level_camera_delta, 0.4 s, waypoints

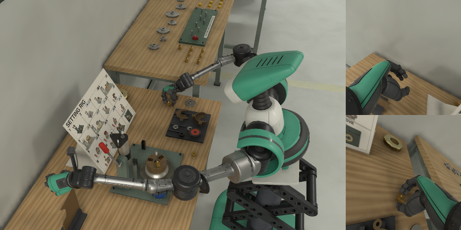R -8 1301 1531, 0 100 0, -72 0 70, 30, tips 15 25 124, 23 69 125, 6 70 125, -10 40 66, -21 39 59. L -421 1120 891, -23 64 74, 91 -14 40, 24, tips 15 -28 124, 24 -66 125, 6 -67 125, -10 -40 66, -22 -39 60. Base. Camera 1321, 1 67 74, 100 -1 0

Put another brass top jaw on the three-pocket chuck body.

R501500499500500500484t500510500i500490500m500490500r500500500l501500500 L500500500500500500499t500499500i500501500r500500500l500500500
